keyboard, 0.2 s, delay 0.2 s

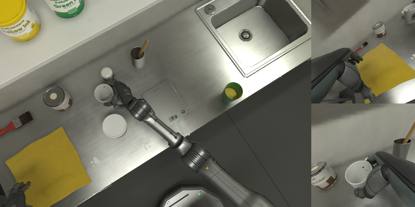R -246 1173 321, -74 67 -3, -4 0 100, 75, tips 18 10 148, 25 104 149, 5 102 149, -15 97 145, -33 99 130. L -502 1064 -154, 0 100 0, 53 0 -85, 114, tips 18 13 147, 25 -124 148, 5 -124 149, -15 -125 145, -33 -123 122. Camera 1267, 0 97 23, 100 0 0

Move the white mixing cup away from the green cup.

R> a1 f1 x15
